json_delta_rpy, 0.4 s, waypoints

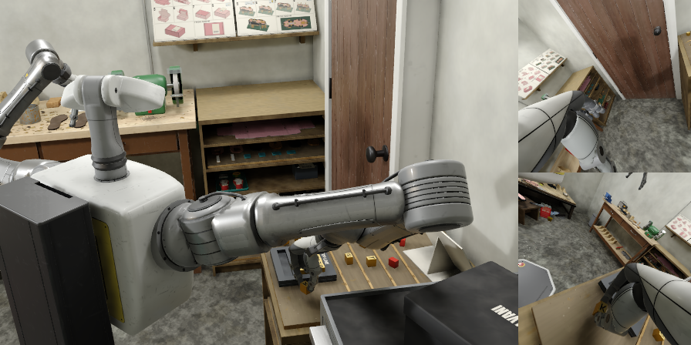R 383 -219 57, 0 0 -100, 24 97 0, 7, tips 16 33 134, 17 66 135, 7 47 76, -11 44 67. L 381 557 338, 0 0 -100, -100 0 0, 104, tips 9 10 133, 25 -112 135, 6 -113 135, -11 -113 131. Camera -527 -882 823, 70 60 -39, 64 -77 -5

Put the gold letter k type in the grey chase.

{"right": {"position": {"x": 41.2, "y": 38.3, "z": 31.5}, "rotation": {"roll": -3.8, "pitch": 1.0, "yaw": 23.1}, "grip": 0.00, "thumb": {"thumb_x": 1.6, "thumb_y": 20.0, "thumb_z": -6.5}, "index": {"index_x": 2.9, "index_y": -18.3, "index_z": -6.7}, "middle": {"middle_x": 0.0, "middle_y": 0.1, "middle_z": -4.3}, "ring": {"ring_x": 0.0, "ring_y": 1.0, "ring_z": -4.0}}, "left": {"position": {"x": -0.5, "y": 0.1, "z": 0.0}}}
